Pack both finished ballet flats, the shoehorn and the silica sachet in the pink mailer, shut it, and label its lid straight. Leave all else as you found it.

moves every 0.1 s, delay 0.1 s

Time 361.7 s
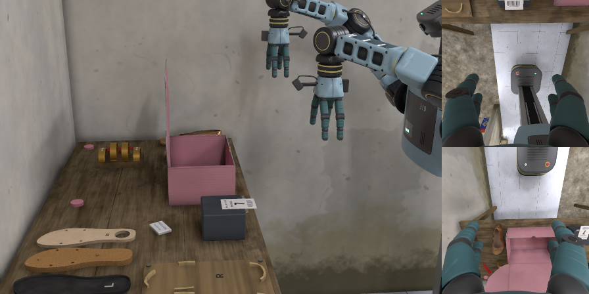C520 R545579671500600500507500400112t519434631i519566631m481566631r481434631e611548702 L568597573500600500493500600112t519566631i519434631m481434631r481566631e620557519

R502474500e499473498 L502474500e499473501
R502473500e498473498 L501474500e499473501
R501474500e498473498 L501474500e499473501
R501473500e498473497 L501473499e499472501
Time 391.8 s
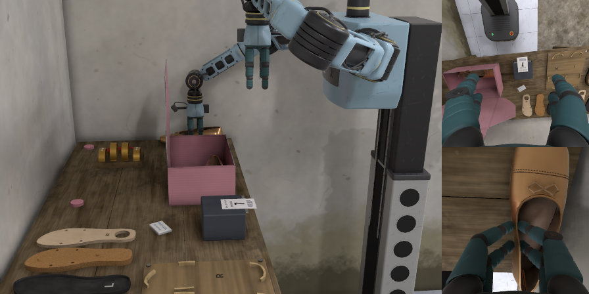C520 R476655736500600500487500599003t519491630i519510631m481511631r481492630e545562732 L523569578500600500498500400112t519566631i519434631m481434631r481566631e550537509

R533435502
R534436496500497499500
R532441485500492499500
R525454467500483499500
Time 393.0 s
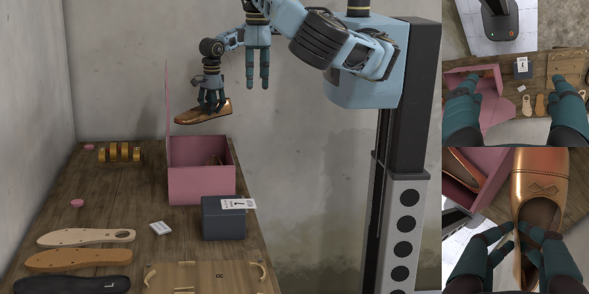C520 R492624697500600501424499565003t519491630i519510631m481511631r481492630e552549737 L523569578500600500498500400112t519566631i519434631m481434631r481566631e550537510

R491503427499463500500
R487504426499463500500e453496459
R484505426499464500500e453496452
R483505428499465500500
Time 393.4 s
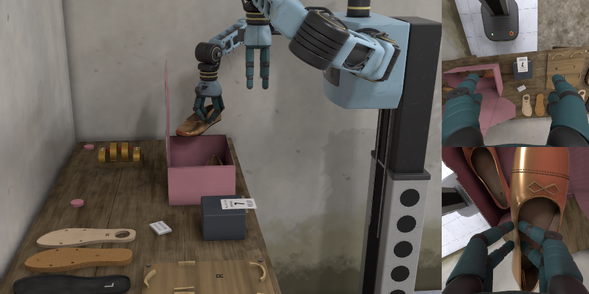C520 R489625673500600501404500528003t519491630i519510631m481511631r481492630e536548724 L523569578500600500498500400112t519566631i519434631m481434631r481566631e550537510

R483505431499466501500t500511495i500480489m500480490r500517492
R485504440499470501500
R489504453499477501500
R493502470499485501500
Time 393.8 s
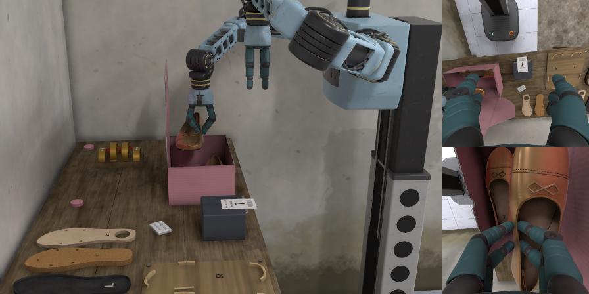C520 R484627651501600501400501491003t519491630i519510631m481511631r481491630e526549708 L523569577500600500498500400112t519566631i519434631m481434631r481566631e550537510

R497501484499492501500
hold
R501500499
hold
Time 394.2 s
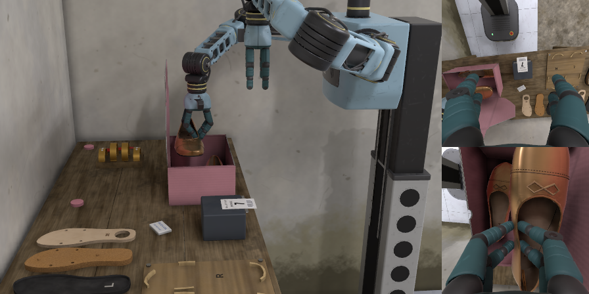C520 R482627645500600500402500481003t519491630i519510631m481511631r481491631e524550705 L523569578500600500498500400112t519566631i519434631m481434631r481566631e550537509

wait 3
R501500501
hold
hold
R501500501
hold
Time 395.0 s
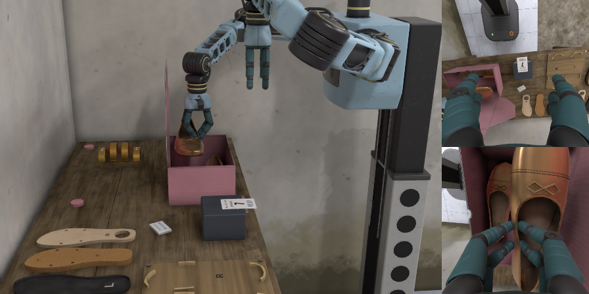C520 R482627645500600500402500481003t519491630i519510631m481511631r481491631e524550705 L523569578500600500498500400112t519566631i519434631m481434631r481566631e550537509

hold
R501514502500499500500
R500529502
R498543502
R496548502499499501500
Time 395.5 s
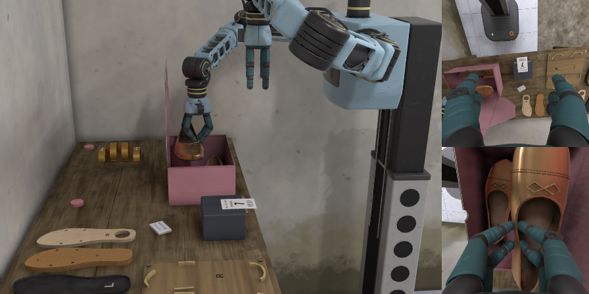C520 R482634646500600500402500480003t519491630i519510631m481511631r481491631e524554704 L523569578500600500498500400112t519566631i519434631m481434631r481566631e550537509

R495547501
R495543501
R497536500
R499530500
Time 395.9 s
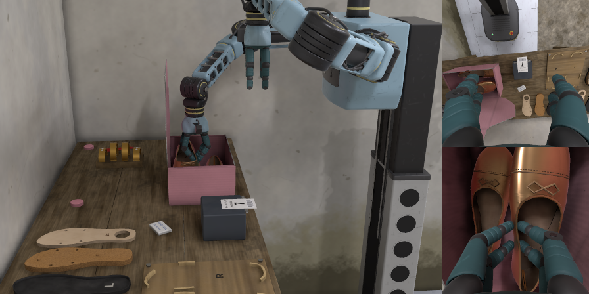C520 R480649646500600500402500480003t519491630i519510631m481511631r481491631e523562700 L523569578500600500498500400112t519566631i519434631m481434631r481566631e550537509

R500526500
R500523500500500500500
R501522500
R501520501
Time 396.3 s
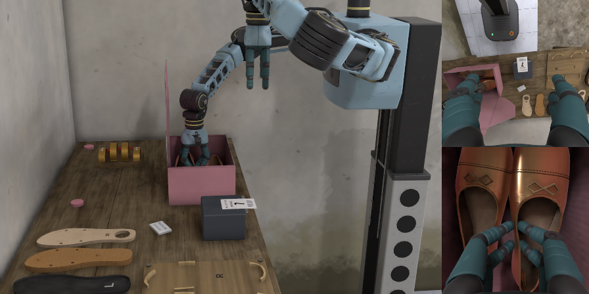C520 R480658646500600500402500480003t519491630i519510631m481511631r481491631e523566697 L523569578500600500498500400112t519566631i519434631m481434631r481566631e550537509

R501513501
hold
R501502500
hold
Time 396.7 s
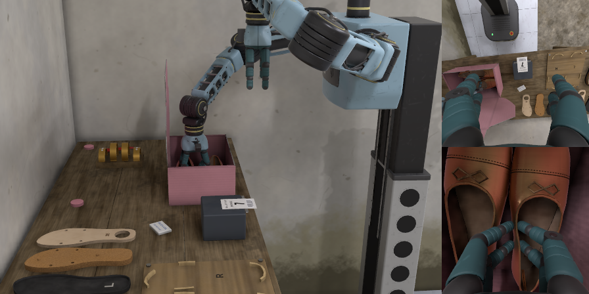C520 R480661646500600500402500480003t519491630i519510631m481511631r481491631e523568697 L523569578500600500498500400112t519566631i519434631m481434631r481566631e550537509

R501500500
hold
Rt500505498i500489495m500489495r500509496
Rt500501500i500501500m500499500r500499500
Rt500498500i500502500m500502500r500498500
Rt500496500i500504500m500504500r500496500
Rt500492500i500506500m500507500r500493500
R501501500i500506500r500493500
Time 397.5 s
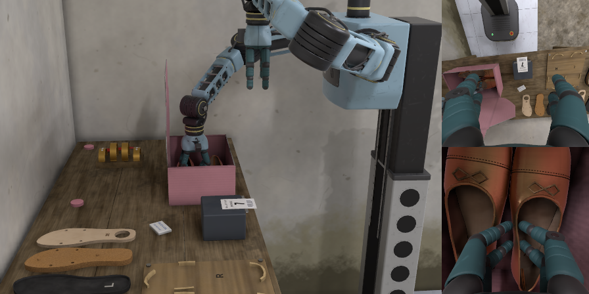C520 R480661646500600500402500480012t519486631i519515631m481515631r481487631e523568697 L523569578500600500498500400112t519566631i519434631m481434631r481566631e550537509

Ri500504500m500503500r500495500
Ri500501500
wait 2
R501493501
R500480501e499484505
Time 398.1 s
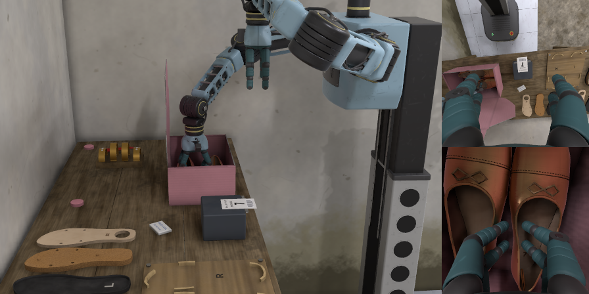C520 R480661646500600500402500480019t519483631i519518631m481518631r481482631e523568697 L523569578500600500498500400112t519566631i519434631m481434631r481566631e550537509

R501463501
R504450500
R509440502500501500500
R513433505500503500500
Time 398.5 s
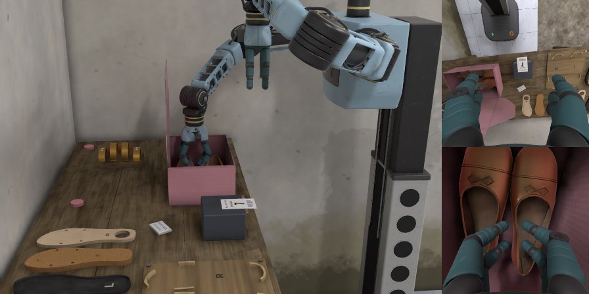C520 R480649646500600500402500480020t519482631i519518631m481518631r481482631e523559701 L523569577500600500498500400112t519566631i519434631m481434631r481566631e550537509

R514438520500511500500
R513454541500524499500
R510473561500537499500
R507487573500545499500e532489546
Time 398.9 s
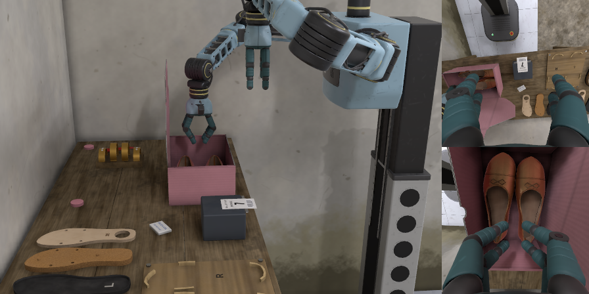C520 R484629654499600499400499496020t519482631i519518631m481518631r481482631e529550715 L523569577500600500498500400112t519566631i519434631m481434631r481566631e550537509

R504493577500548499500
R503494576500548499500
R498491573500548499500
R492486570501548499500
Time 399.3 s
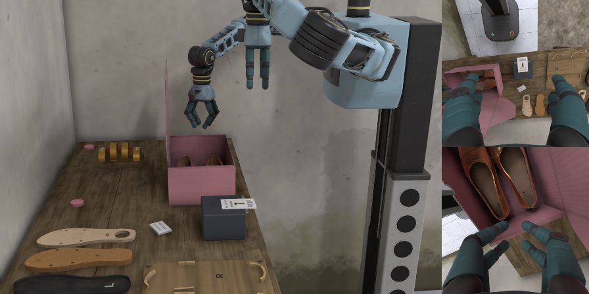C520 R484626678499600499412500548020t519482631i519518631m481518631r481482631e541549729 L523569578500600500498500400112t519566631i519434631m481434631r481566631e550537509

R483480566501549499500
R475473562501549499500
R469468559501548500500
R466465557501548500500e493490493
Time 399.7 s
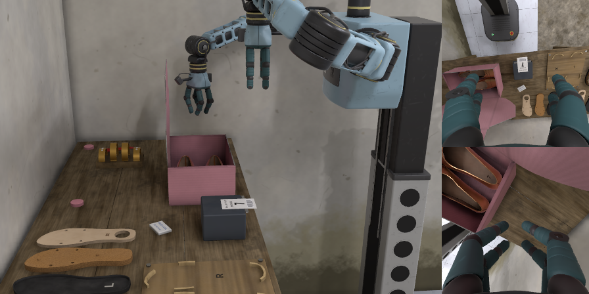C520 R478619700500600499451501587020t519482631i519518631m481518631r481482631e546548733 L523569578500600500498500400112t519566631i519434631m481434631r481566631e550537509

R466465556501547500500e488488488
R467466553501545500500
R472471546501539500500
R478477536501531501500
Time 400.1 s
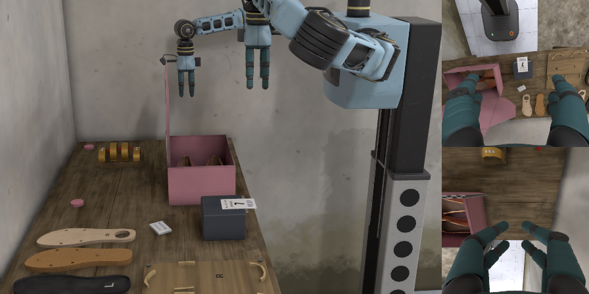C520 R466607719501600499502501600020t519482631i519518631m481518631r481482631e541545729 L523569578500600500498500400112t519566631i519434631m481434631r481566631e550537509

R486485523501521501500
R493492512
hold
hold
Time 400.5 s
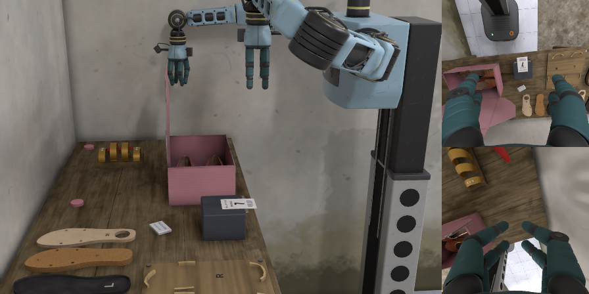C520 R461602727500600499526501597020t519482631i519518631m481518631r481482631e538544725 L523569578500600500498500400112t519566631i519434631m481434631r481566631e550537509

hold
hold
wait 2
R502500498
hold
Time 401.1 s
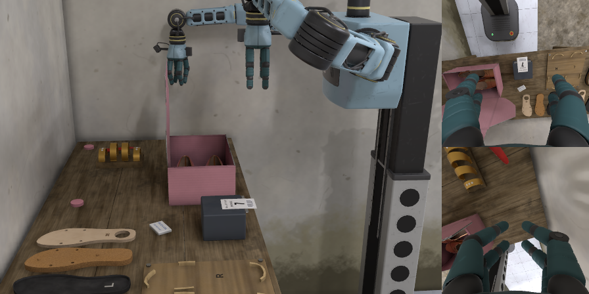C520 R461602727500600500526500597020t519482631i519518631m481518631r481482631e538544725 L523569578500600500498500400112t519566631i519434631m481434631r481566631e550537509

hold
R501500499
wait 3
B505495504
B515486512
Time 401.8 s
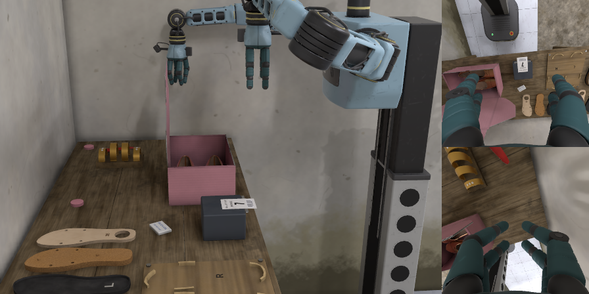C520 R461602726500600500526500597020t519482631i519518631m481518631r481482631e537544726 L523569578500600500498500400112t519566631i519434631m481434631r481566631e549537510

B527476521
B536467528
B543461533
B547458536
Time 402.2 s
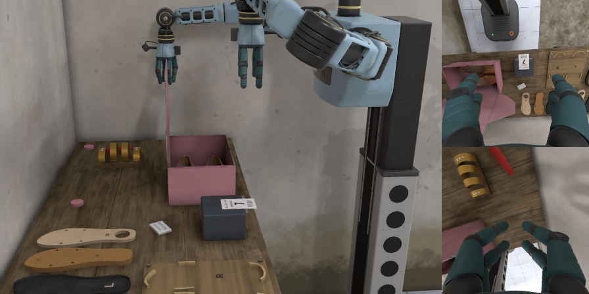C520 R443602726499600500520500598020t519482631i519518631m481518631r481482631e516544731 L515569582500600500504500400112t519566631i519434631m481434631r481566631e543537518

B548458536
B545460534
B539465530
B531472524
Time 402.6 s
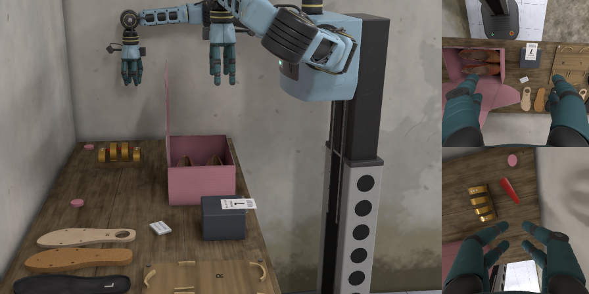C520 R412603726500600500510500600020t519482631i519518631m481518631r481482631e486544738 L498569590500600500514500401112t519566631i519434631m481434631r481566631e535537527

B520481516
B509491508
hold
hold
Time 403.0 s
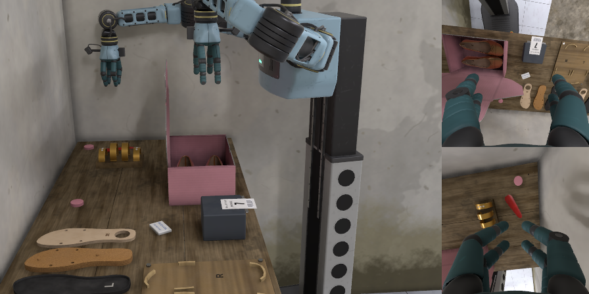C520 R401603725500600500506500600020t519482631i519518631m481518631r481482631e478544739 L492569592500600500518500402112t519566631i519434631m481434631r481566631e533537529

hold
hold
hold
hold
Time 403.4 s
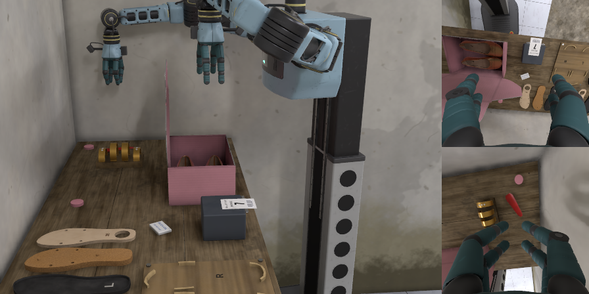C520 R402602724500600500506500600020t519482631i519518631m481518631r481482631e477544738 L493569591500600500518500402112t519566631i519434631m481434631r481566631e532537530

hold
hold
hold
hold
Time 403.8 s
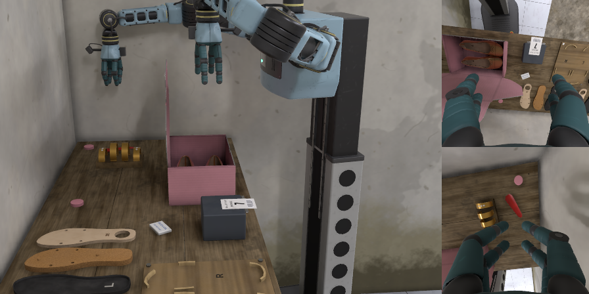C520 R402602724500600500506500600020t519482631i519518631m481518631r481482631e477544739 L493569591500600500518500402112t519566631i519434631m481434631r481566631e532537530

hold
hold
R502501500 L502502500
R502505500e499505498 L502506500e499505501
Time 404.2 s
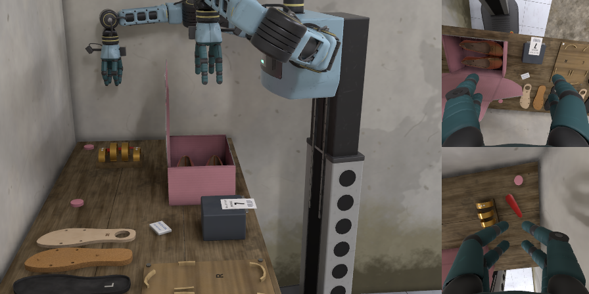C520 R401602724500600500506500600020t519482631i519518631m481518631r481482631e477544739 L492569591500600500518500402112t519566631i519434631m481434631r481566631e532537530

R502513500e499512498 L502513499e499512501
R502522499e498521497 L501522499e499520501
R501529499e498526498 L501529499e499526500
R501531499e498527498 L501531500e499527500
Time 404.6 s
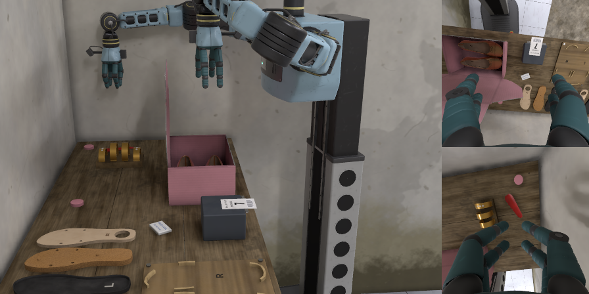C520 R402607724500600500506500600020t519482631i519518631m481518631r481482631e477550739 L493574591500600500518500402112t519566631i519434631m481434631r481566631e532543529

R501529500e499526498 L501530500e499526500
R502526500e499525498 L502528500e499525501
R502527500e499526498 L502528499e500526501
R502527499e499527498 L502528499e499527501
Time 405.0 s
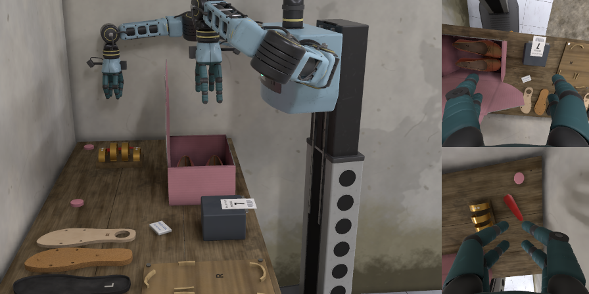C520 R402617724500600500506500600020t519482631i519518631m481518631r481482631e477559739 L493584591500600500518500402112t519566631i519434631m481434631r481566631e532552529

R501528499e499527498 L501528499e499526501
R501526499e499526498 L501527500e499525501
R501526500e499526498 L501527500e499525501
R502526500e499526498 L501526500e499525501
